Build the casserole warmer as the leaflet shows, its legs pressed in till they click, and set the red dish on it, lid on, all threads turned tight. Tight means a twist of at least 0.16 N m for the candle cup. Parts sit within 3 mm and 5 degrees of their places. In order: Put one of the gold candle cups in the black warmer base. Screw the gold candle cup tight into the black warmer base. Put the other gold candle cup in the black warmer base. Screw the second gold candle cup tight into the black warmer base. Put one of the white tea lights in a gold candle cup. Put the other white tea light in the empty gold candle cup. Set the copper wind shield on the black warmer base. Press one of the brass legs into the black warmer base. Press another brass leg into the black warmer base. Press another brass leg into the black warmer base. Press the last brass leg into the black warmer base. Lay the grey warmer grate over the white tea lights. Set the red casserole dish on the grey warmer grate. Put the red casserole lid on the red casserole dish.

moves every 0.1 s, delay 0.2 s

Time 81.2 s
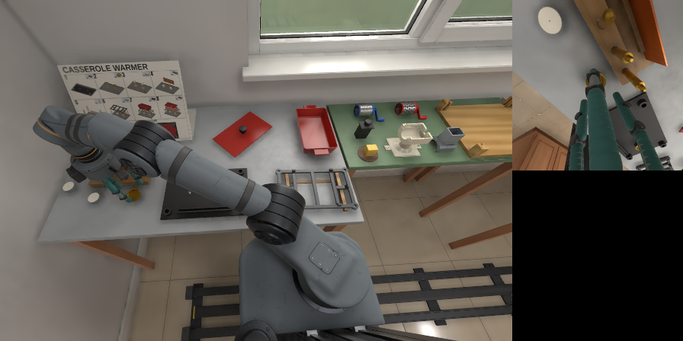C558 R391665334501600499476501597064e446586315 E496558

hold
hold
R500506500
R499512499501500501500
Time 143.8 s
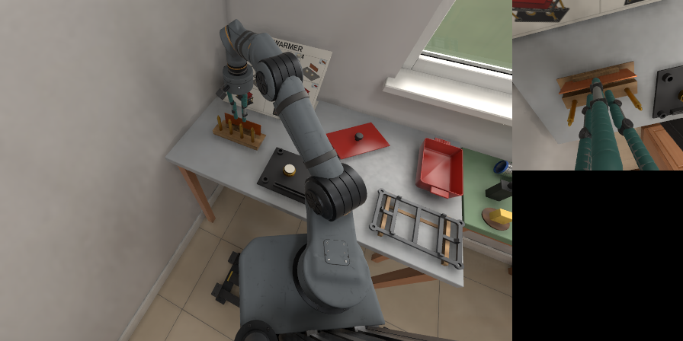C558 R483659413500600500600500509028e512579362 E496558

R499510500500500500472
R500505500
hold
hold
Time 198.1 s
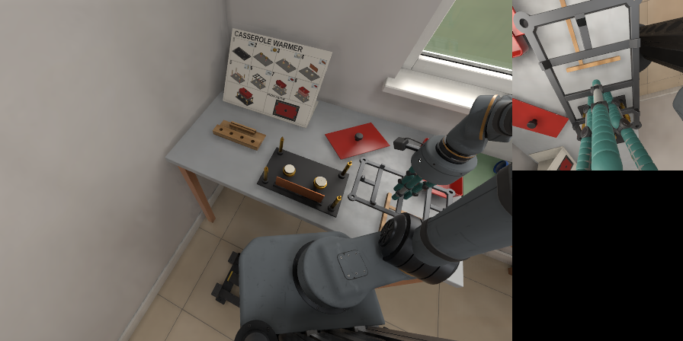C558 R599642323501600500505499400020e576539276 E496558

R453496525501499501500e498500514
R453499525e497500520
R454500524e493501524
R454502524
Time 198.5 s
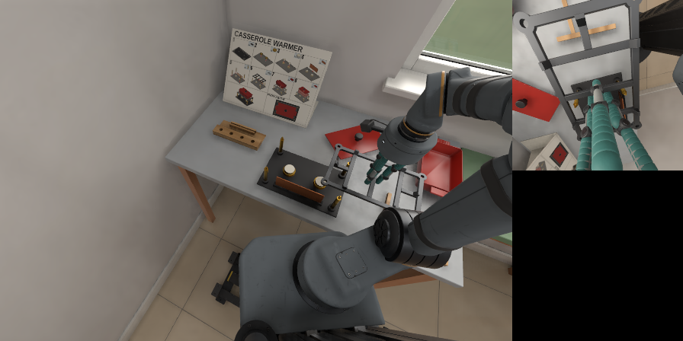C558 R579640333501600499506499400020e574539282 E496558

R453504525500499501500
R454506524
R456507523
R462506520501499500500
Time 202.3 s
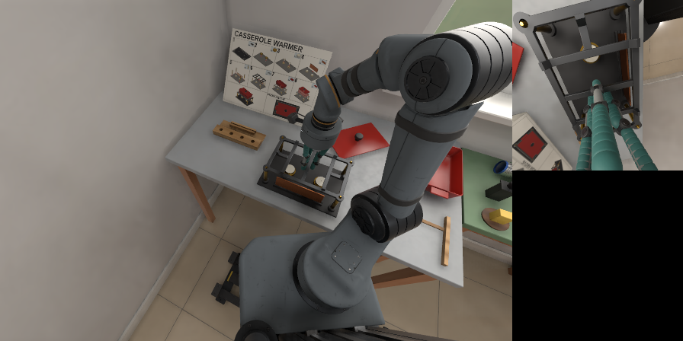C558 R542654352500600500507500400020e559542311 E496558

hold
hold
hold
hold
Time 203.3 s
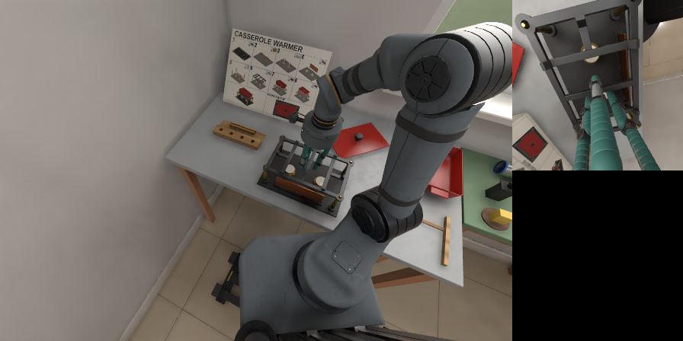C558 R542652352500600500507500400036e560541309 E496558

R508477501
R516484503499500499500
R530491505499500498500
R543496507499500498500
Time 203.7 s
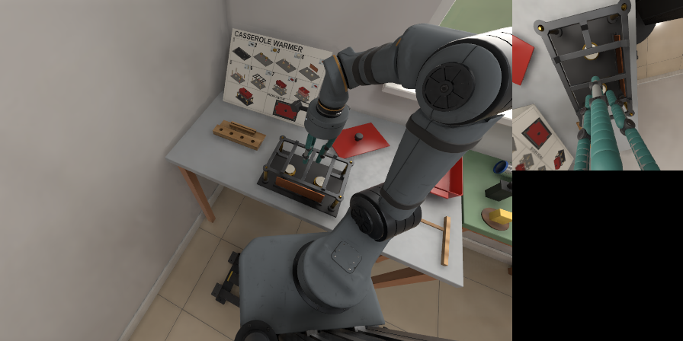C558 R545642353500600499507499400030e563540304 E496558

R550498507499500498500
R552500508499500497500
R552501508
R552500508499500497500
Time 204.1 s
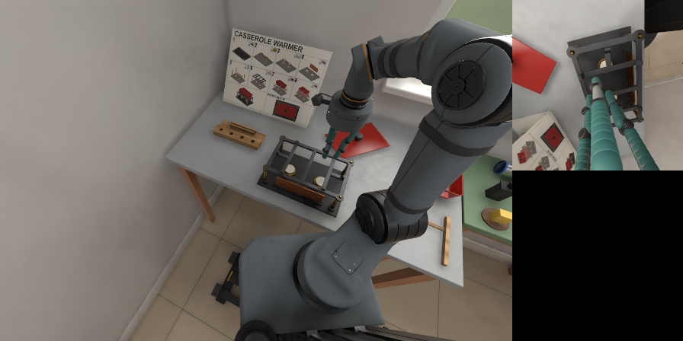C558 R561640355502600498507498400030e567540304 E496558

R552500508
R551500508500500497500
R552500508500500497500
R552501508499500497500
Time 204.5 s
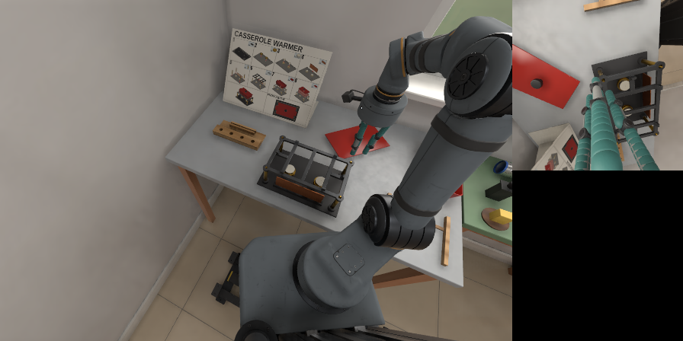C558 R586640359505600496507496400030e576543309 E496558

R552503509499500497500
R551505509500500497500
R550509508500500497500e525515513
R550513508500500497500
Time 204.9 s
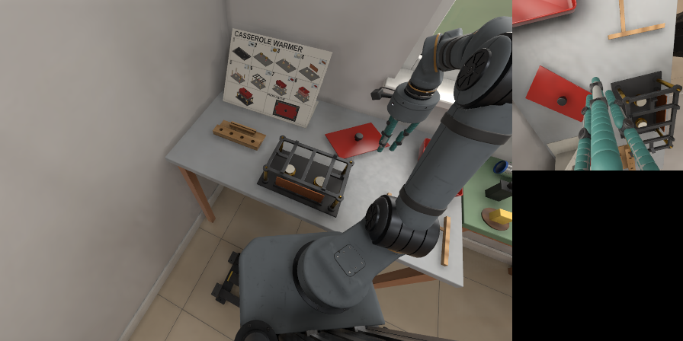C558 R609641363508600494507494400030e585547316 E496558

R549518508500500497500
R547521509500500497500
R544524509500500497500
R542524508500500497500
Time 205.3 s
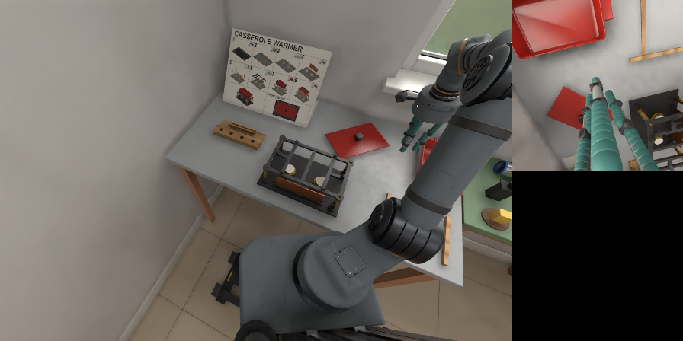C558 R631647366511599493506492401030e597556323 E496558

R537522507500500497500
R529519506
R518514504501500498500
R508510503
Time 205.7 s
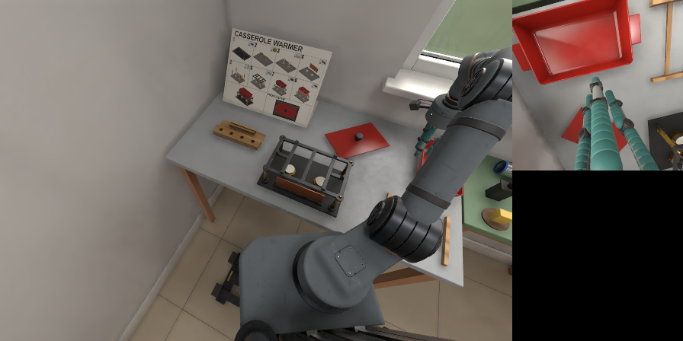C558 R649657368513599491506491401030e607566330 E496558

R502505502
hold
hold
hold
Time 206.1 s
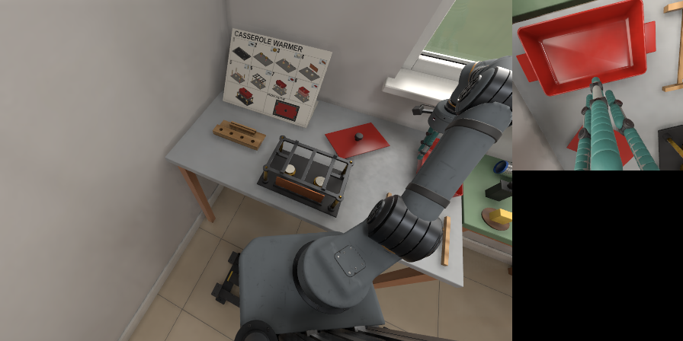C558 R652661369515599492506491401030e608568330 E496558

R501506500
R503514499500500499500
R505522499
R505526499
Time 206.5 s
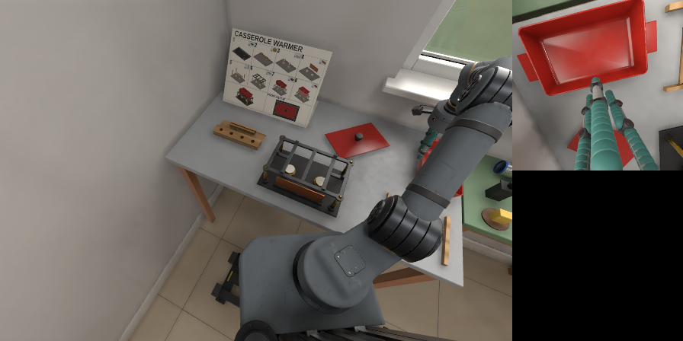C558 R653663369515599492506491401030e609569331 E496558

R505521499
R503514499500499499500
hold
R500501500
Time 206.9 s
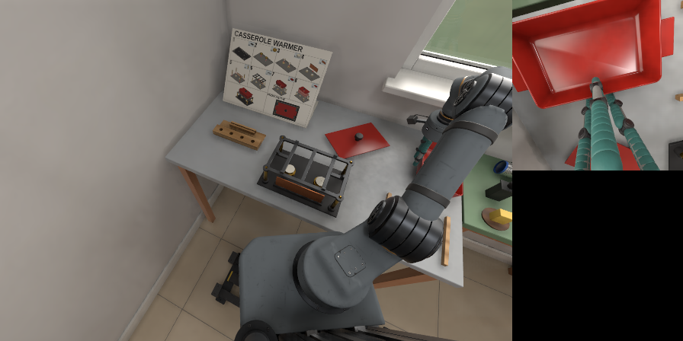C558 R654672369515598492506491401030e611573332 E496558

hold
R500500500500500500470
hold
R500501500
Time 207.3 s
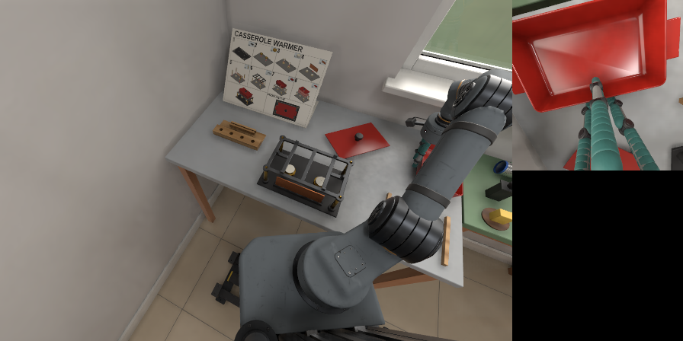C558 R655673369516598492506491401030e611574333 E496558

hold
hold
hold
hold
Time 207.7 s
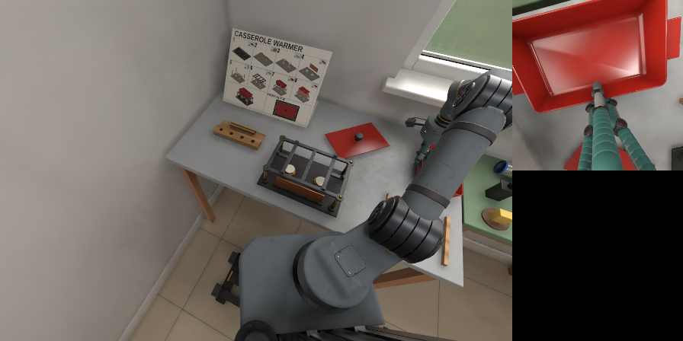C558 R655674368516598492506491401009e611574333 E496558

hold
hold
hold
R499493500
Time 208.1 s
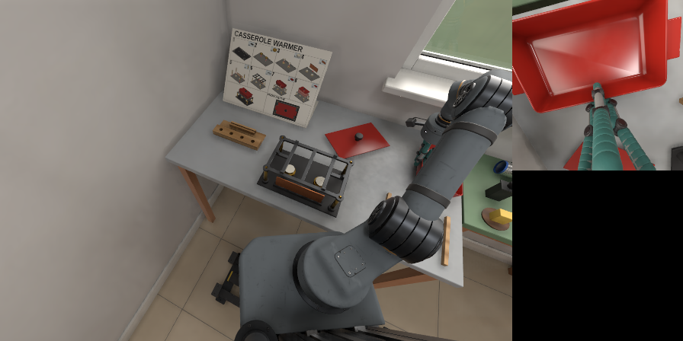C558 R655674368516598492506491401008e611574332 E496558

R497486499500499499500
R488480497500495499500
R475477493499490500500
R463475491499486500500e478472482
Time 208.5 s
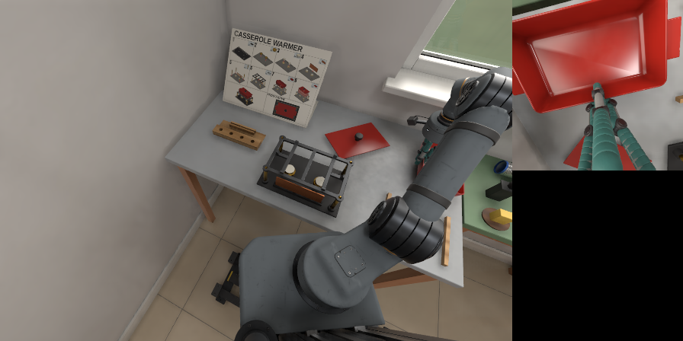C558 R652670368515599494510492401008e609570330 E496558

R457475489499484500500
R455475487499482501500
R454475487498482502500
R454476488498482501500
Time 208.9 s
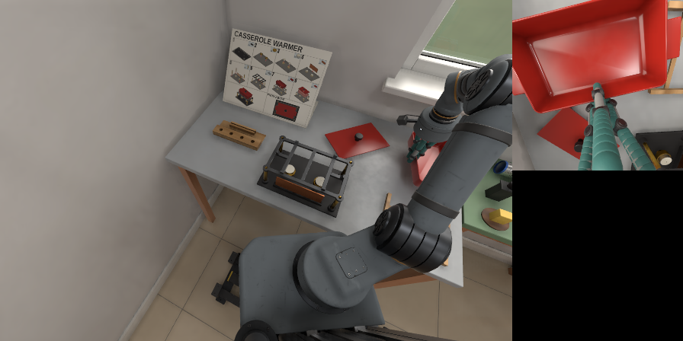C558 R635660363515599498534493406008e599557320 E496558

R454476488499482500500
R454475488499482500500
R454475487499482500500
R453478488499482500500
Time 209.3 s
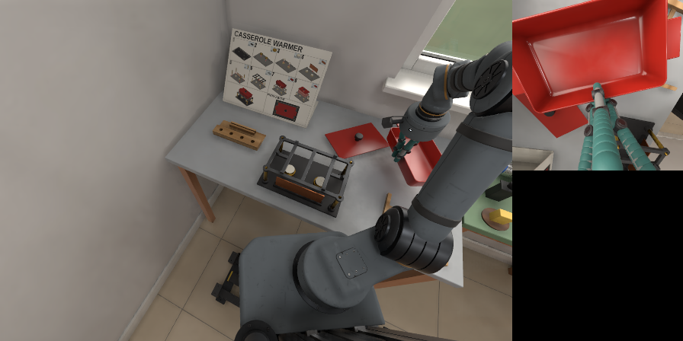C558 R617651358514599501556493417008e590549312 E496558

R452481488500482500500
R451484488500482500500
R450487487500481500500
R450491487500481499500
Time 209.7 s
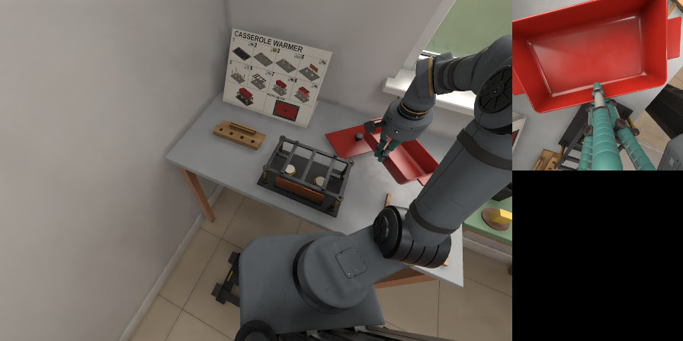C558 R594642352512599505579494439008e577541297 E496558

R450495487500482499500
R449497487500482499500
R449498487501482499500
R449498487501482499500
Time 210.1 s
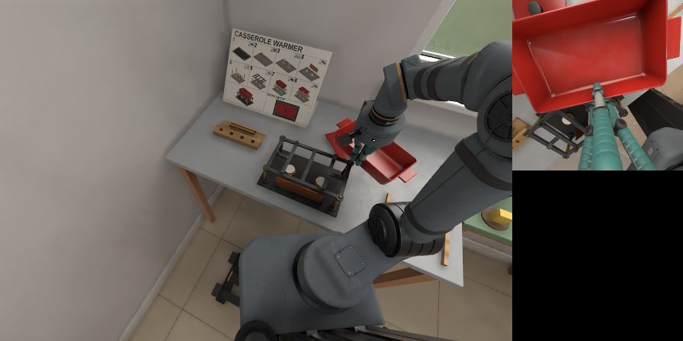C558 R572641346511599508593493463008e572539289 E496558

R449498487501482499500
R451498488501482499500
R454498489501483499500
R461498491501486499500
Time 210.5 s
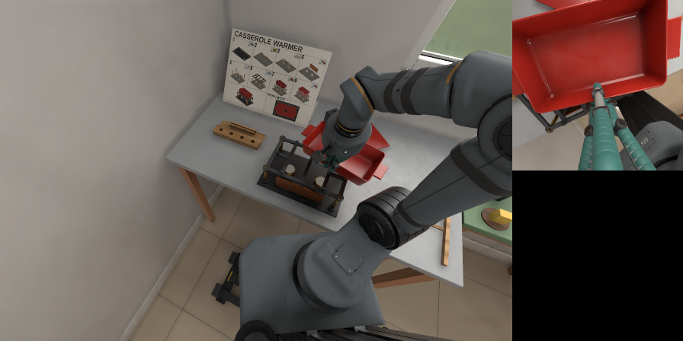C558 R552641341509599512599492486008e571539287 E496558

R470499492501490499500
R480501495501493499500
R489502498
R496502500
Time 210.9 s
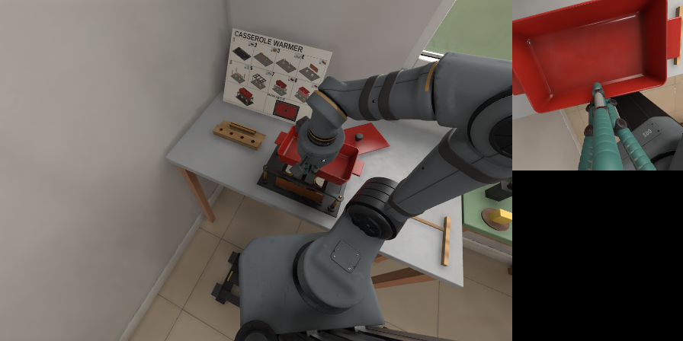C558 R537641337508599514599491506008e568539291 E496558

R499501500502499500500
hold
hold
hold
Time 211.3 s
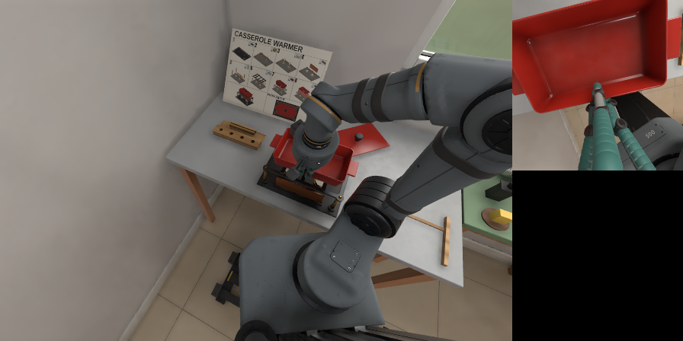C558 R535643337507599514599491508008e567539292 E496558

R500498501502500499500
R500500500503500499500
R500502500503500499500
R500502500
R500502500
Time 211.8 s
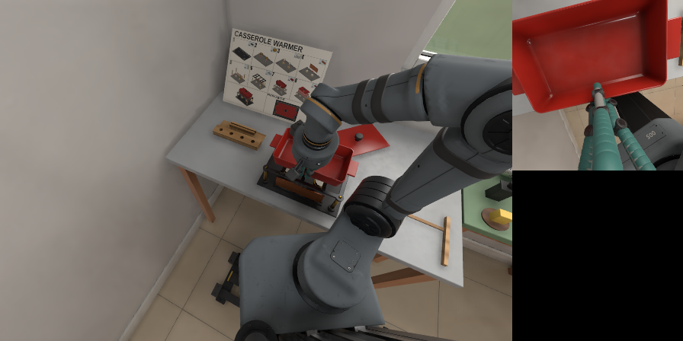C558 R535643337508598516599491508008e567539292 E496558

R501502500502500499500
R501502500
R500502500
R500502500
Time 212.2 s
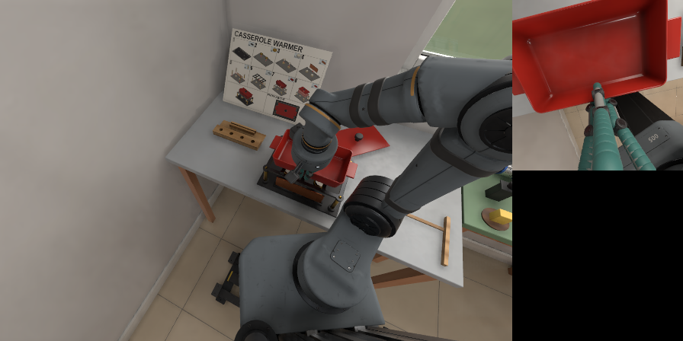C558 R536645337508598517599491507008e567539293 E496558

R500502500
R500501500
R501500500
R501500501
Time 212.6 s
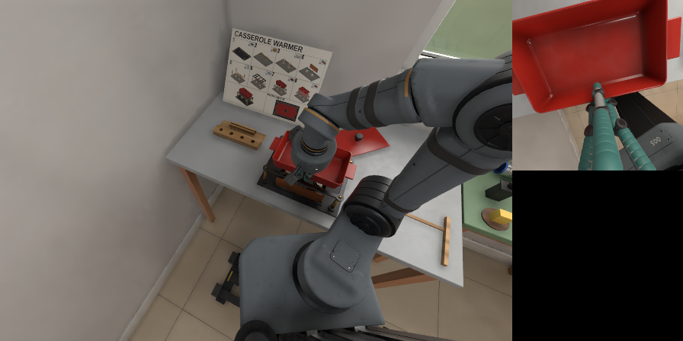C558 R535647337508598516599491507008e565539294 E496558

R500501500
R500501500
R500501500
R500502500e496502498
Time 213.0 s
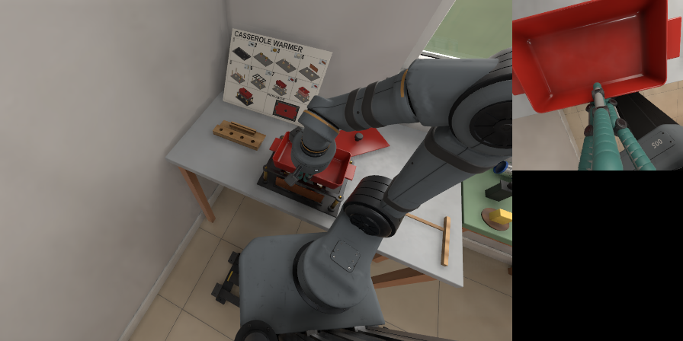C558 R535648337508598517599491507008e565539294 E496558

R500498500
hold
hold
hold
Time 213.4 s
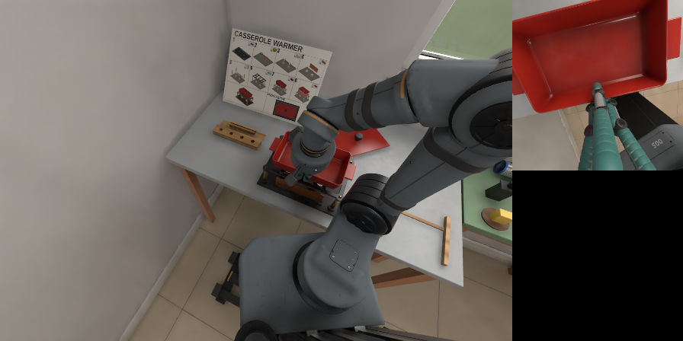C558 R535648337508598517599491507008e565539294 E496558

hold
hold
R501498500
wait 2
R500500500500500500518
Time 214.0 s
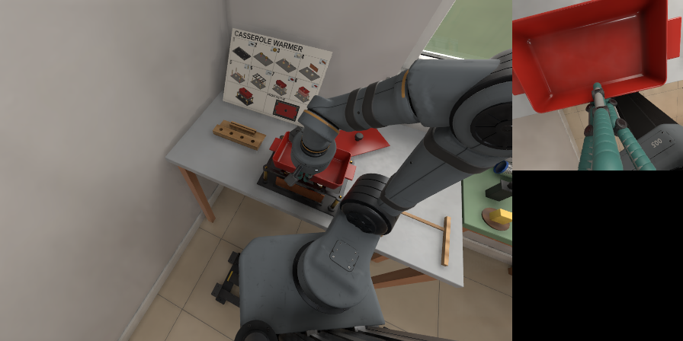C558 R536648337508598517599491507008e565539294 E496558

hold
hold
R500499499
hold
